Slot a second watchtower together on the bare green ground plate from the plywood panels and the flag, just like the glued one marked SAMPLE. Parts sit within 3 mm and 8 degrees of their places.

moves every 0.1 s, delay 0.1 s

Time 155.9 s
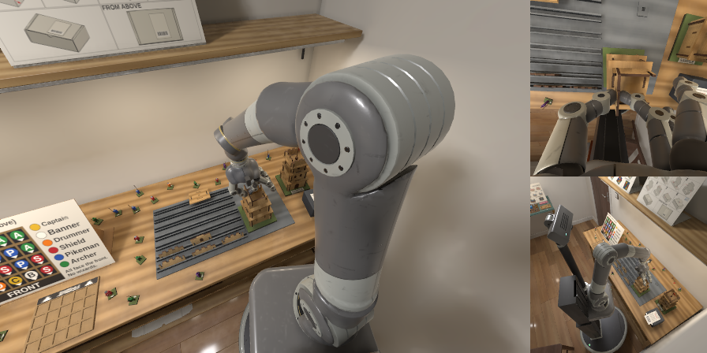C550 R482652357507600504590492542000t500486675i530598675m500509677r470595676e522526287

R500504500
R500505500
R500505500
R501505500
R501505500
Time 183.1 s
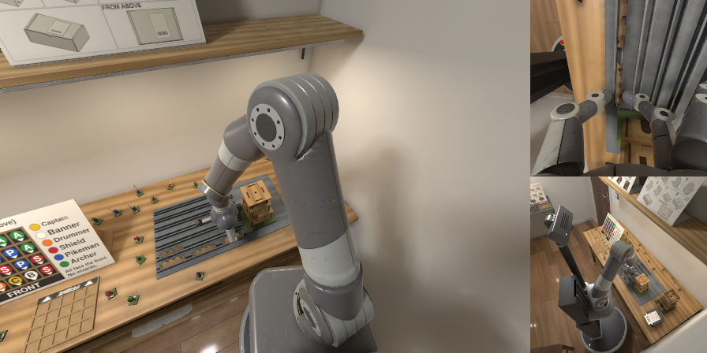C550 R464687331505599489461512591016t500477675i530625657m500516678r470625657e508537308

R500503500i500501499r500504496
R500509500m500508503r500504496
R500514500
R499515499t500499501
R500512499
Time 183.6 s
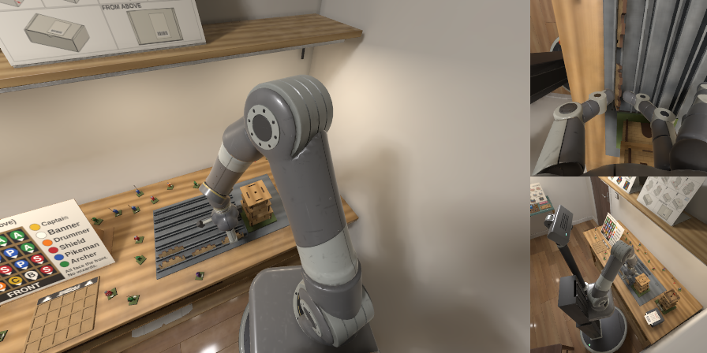C550 R464690331505599489461512591014t500480675i530625657m500518678r470625657e507539310

R501506499
R501501499t500505500m500494500
R501499498
Rt500505500m500494500
Rt500505500m500494500
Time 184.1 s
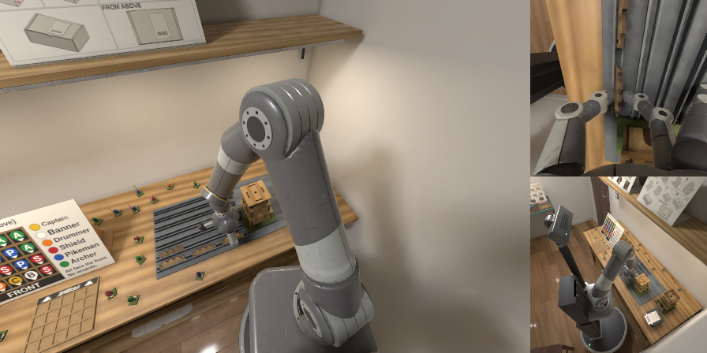C550 R464694330505599489461512591011t500481676i530625657m500516678r470625657e505540312

Rt500505500m500494500
Rt500502500m500498500
Rt500504498i500498501m500493496r500498502
R500497500t500509496i500495505m500485492r500494505
R500488499t500513494i500493506m500479489r500493506
